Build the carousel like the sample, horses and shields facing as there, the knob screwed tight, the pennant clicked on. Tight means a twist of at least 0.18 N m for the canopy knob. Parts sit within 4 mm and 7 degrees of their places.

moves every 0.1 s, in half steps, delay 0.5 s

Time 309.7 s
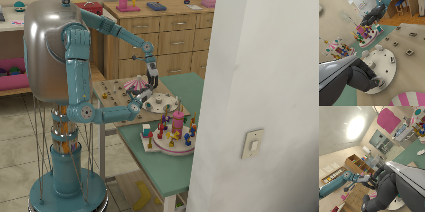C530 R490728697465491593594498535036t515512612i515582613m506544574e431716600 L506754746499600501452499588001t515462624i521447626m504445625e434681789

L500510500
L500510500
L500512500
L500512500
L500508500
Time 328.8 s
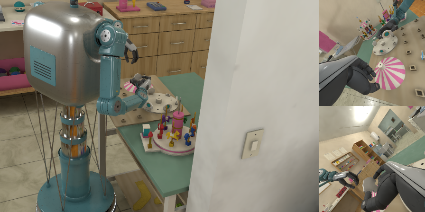C530 R485738738443499582582498557028t516518607i516577608m506545563e459720626 L472736792502600499412502548019t515470625i521436625m504437625e383672795

L530460370492534490500e544498484
L531462372492532490500e549500481
L527468381490530492500e550504476
L523478401490526494500
L515498439495516497500
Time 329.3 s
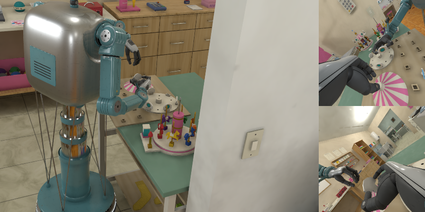C530 R485737738443499582582498557028t516518607i516577608m506545563e459720626 L478729767507599493424510565020t515471625i521436625m504436625e388673793

L506520474498506498500
L501520496
hold
hold
hold
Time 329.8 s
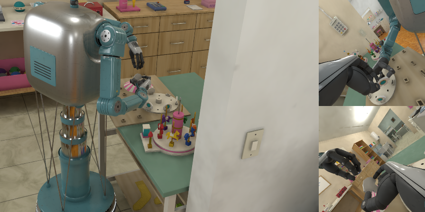C530 R486737738443499582582498557028t516518607i516577608m506545563e459720626 L484722740511598484443519580020t515471625i521436625m504436625e399674787

hold
L500510500
L502520500
L503530497498498500500
L503534495
L503530495
L503524495
